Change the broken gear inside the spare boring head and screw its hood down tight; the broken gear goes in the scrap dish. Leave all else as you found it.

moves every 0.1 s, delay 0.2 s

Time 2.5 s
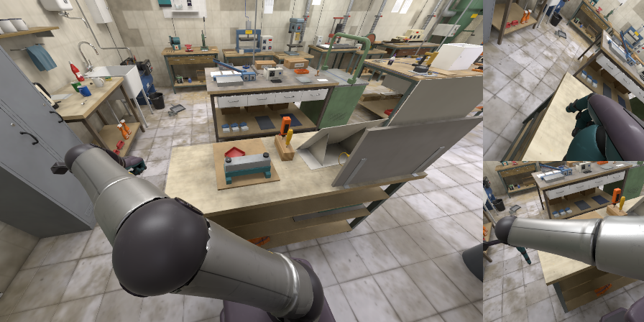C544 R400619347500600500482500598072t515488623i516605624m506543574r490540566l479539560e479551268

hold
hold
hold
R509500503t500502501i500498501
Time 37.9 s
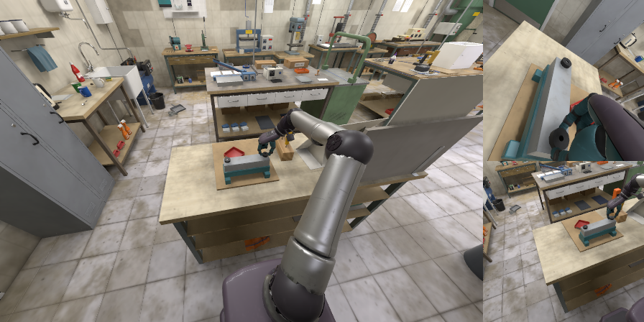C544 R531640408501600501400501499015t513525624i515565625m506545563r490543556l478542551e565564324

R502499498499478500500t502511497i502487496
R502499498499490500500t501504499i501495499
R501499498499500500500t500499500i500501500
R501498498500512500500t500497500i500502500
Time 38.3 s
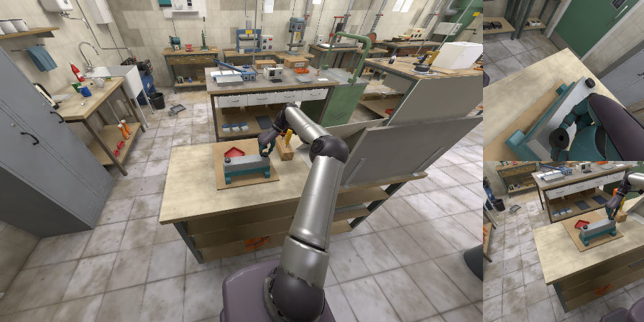C544 R532640408500600500409500460015t514525624i516565625m506545563r490543556l478542551e562576334

R501496498500524499500t500495500i500504500
R500495499500541499500t501493500i500508500m500499504r500498504l500498502
R500494500500556500500t501496500i500508499m500499506l501497503
R500494500500568500500t501499500i500505499m500500506r500498507l501498505
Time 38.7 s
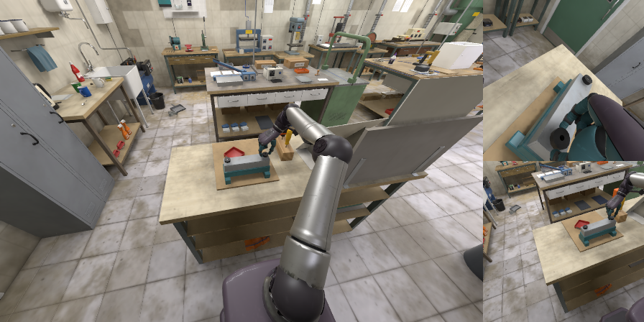C544 R532639407500600500404500473021t514522624i515569626m506545563r490543556l478542551e562574333

R501495499501574500500i500501500m500500506
R500495499501576500500m500500506l500500503
R501496499501576500500r500500502
R501497499502570500500r500500502l500500502
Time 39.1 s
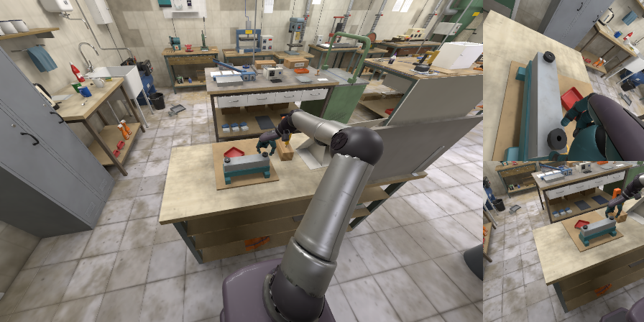C544 R532638408501600499410501543025t514519624i515575625m506544570r490541563l479539556e564559319

R502497499502562500500r500500502
R502497499502554500500r500500502l500500502
R501497499502550500500
R500497499502547500500
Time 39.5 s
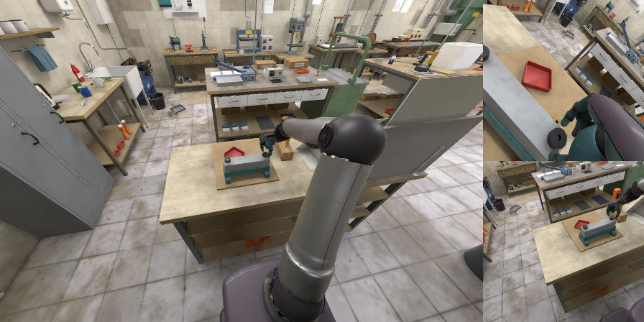C544 R532638408501600498465502594025t515519624i515575625m506544574r490541565l479539558e548545307

R500497499502546500500
R501496500501547499500
R501498500501550499500
R501497500501554498500e419525507
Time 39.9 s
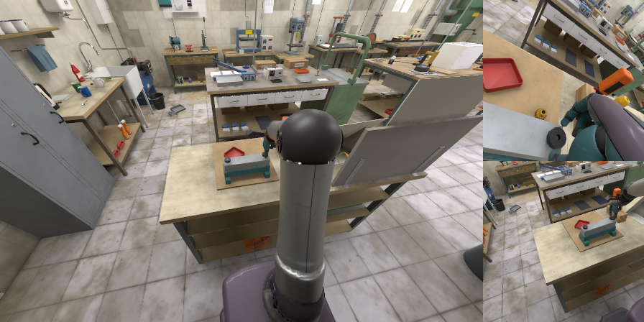C544 R532638408499600499516501599025t515519624i515575625m506544574r490541566l478539559e528541304

R501498500501561498500
R500498500501567498500
R500499499501572498500
R499500499501575498500
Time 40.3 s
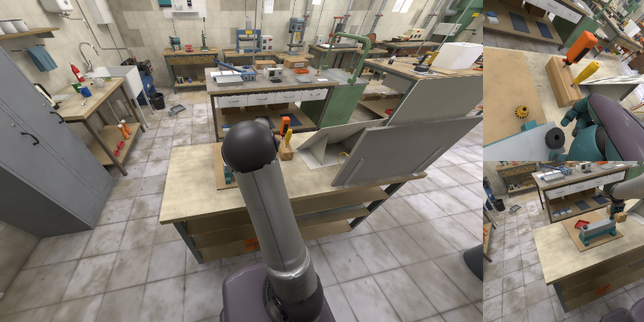C544 R533638408499600499570502571025t515519624i515575625m506544574r490541566l478539559e504548306

R499502498500576499500
R499504498500576499500
R500505498499567499500
R500506497499554500500t501502500i500498500
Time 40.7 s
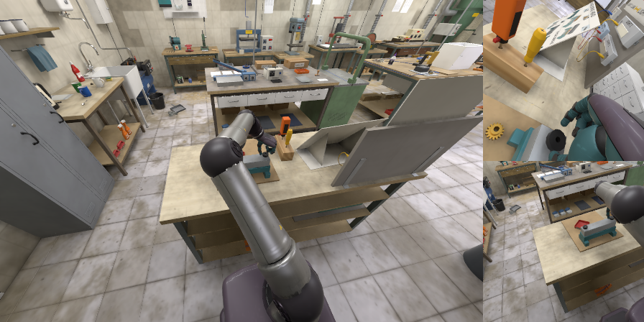C544 R533638408499600501600501497025t515519624i515575625m506544574r490541566l478539559e489565318

R500504497499538500500t501504500i500495500
R500502497499524500500t500504500
R500501498499514500500t500504500i500495500
Rt500498500i500495500
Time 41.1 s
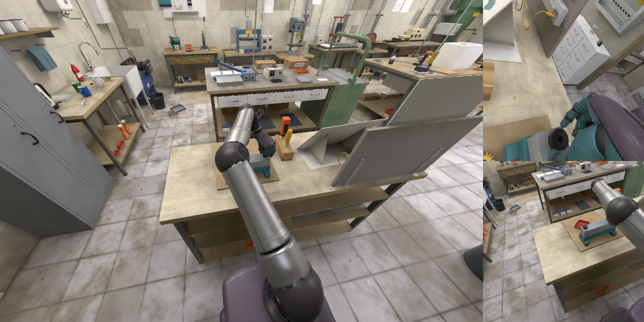C544 R533640407501600501581500442021t515521624i515572626m506544574r490541566l478539559e494579333

Ri499495500
Rt500498500i500495500
Ri500494500
Ri500498499
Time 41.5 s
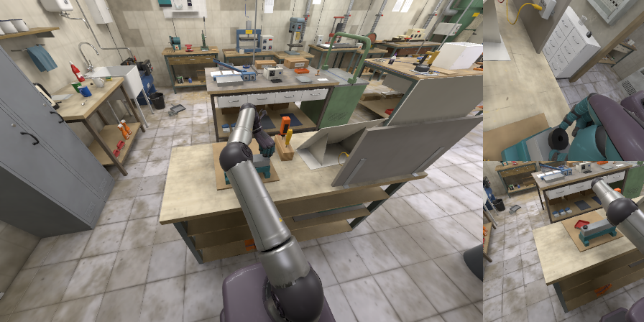C544 R533640407501600500576499435020t515521624i515566626m506544574r490541566l478539559e497582336

Rt501506499i501494498r500500499
Rt501511498i502490496m500500497r500500497l501500497
R501499500500497501500t501506499i501493498
R501499500500494501500t500505500m500500497r500500497
R501499500500485500500m500500497r500500497l501500498
R501499500500474500500m500500497l500500498
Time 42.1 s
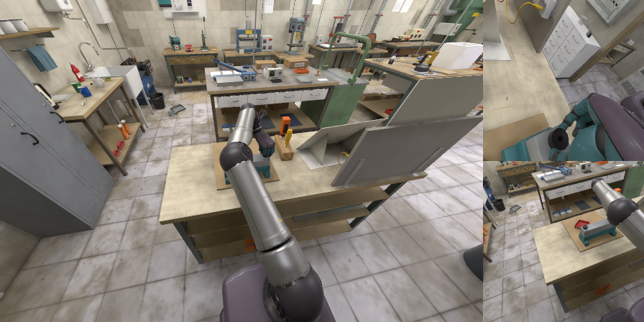C544 R533640407501600500576499435017t515523624i516564625m507544572r490541564l479539557e497582336

R501499500501458500500t500506499i501491498m500500497r500500497l500500498
R501499500500442500500t501507498i502490497m500500497r500500497l500501498
R501499499500431500500t501509498i502488497m500500497l501501498
R500499499500426499500t501510498i502487496m500500497r500501497l500501498
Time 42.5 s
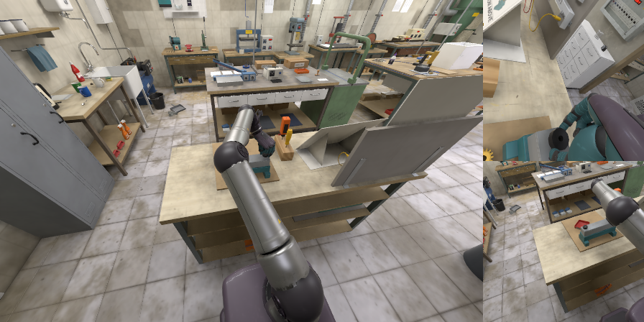C544 R533640408500600500590500456017t515523624i515565625m507544568r490540561l479539555e492577331

R500499499501424499500t501512498i502486496m500500497
R499499499501425500500i502486496l500501499
R499499498501429500500m500501498r499501499l500501499
R499500498501435500500
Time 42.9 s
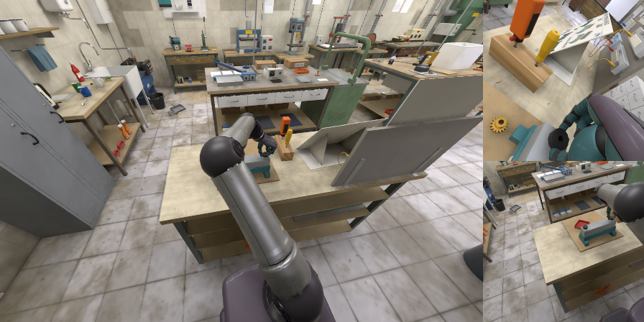C544 R533640408499600499595501531016t515523624i515564625m507544565r490541557l479540552e491560314

R499500498501441500500
R499499498501448500500r500501499l500501499
R500499497501453500500
R500499497501456500500
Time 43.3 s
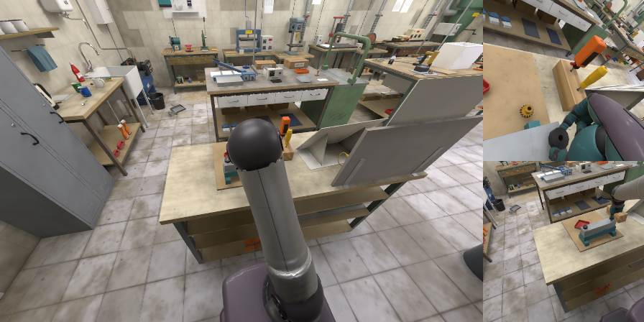C544 R533640408499600499548502588016t516524624i515565625m507545563r490542557l478541551e509546307

R500499497501456500500
R500499497501455500500
R500499497501453501500
R500499497500448501500
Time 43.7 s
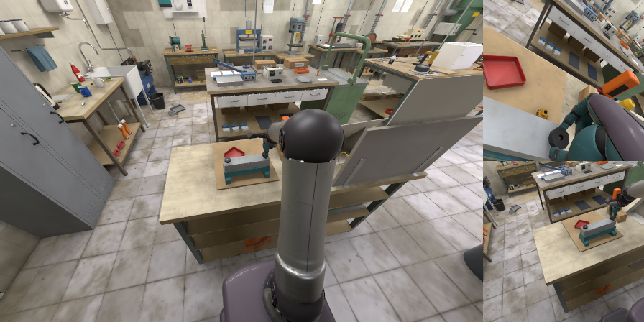C544 R532640408501600499499501600016t516525624i515565625m507545563r490543556l478542551e532542306

R500499497500440502500
R500499497500432502500
R501499497500427502500
R501499497500425502500
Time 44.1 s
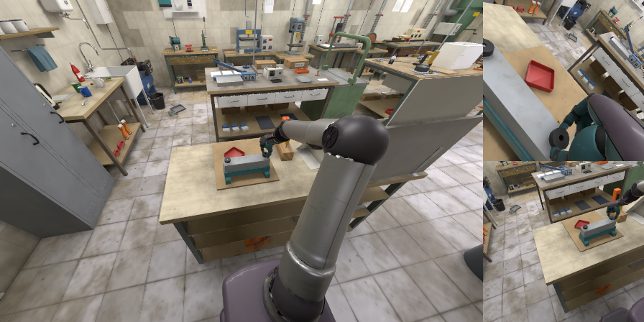C544 R532640408502600499446502584016t515525624i515565625m507545563r490543556l478542551e554547309

R502499497499424502500
R502499497499430501500t501508498i502486496
R502499497499442501500t501504499i502491498
R502499497499458500500t501505499i502489497
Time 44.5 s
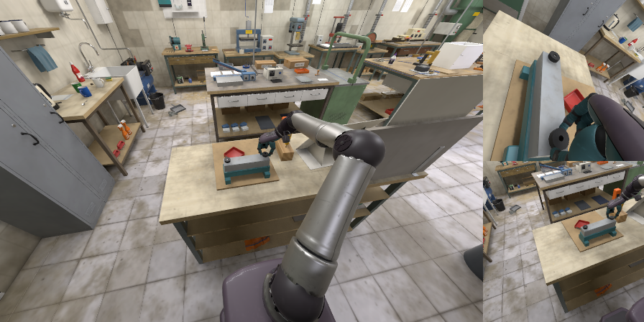C544 R531640408501600501402501518016t514524624i515565625m507545563r490543556l478542551e567564322

R502499497499473500500t500507499i502488497
R502499498499485500500t500504499i501493498
R502499498500496500500t500501500i500499500
R502499499500507499500t501498500i500502500
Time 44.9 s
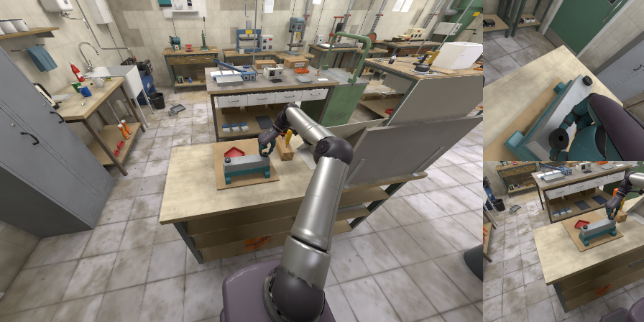C544 R532640408500600500407500463017t515523624i515565625m507545563r490543556l478542551e564577334

R501497498500519499500t501496500i500504500
R501496499500534499500t500493500i500508499m500499502r500499502l500499501
R500494499500551500500t500497500i500508499m500499506r500499504l500499503
R499494499500564500500i500505500m500498507l501498506
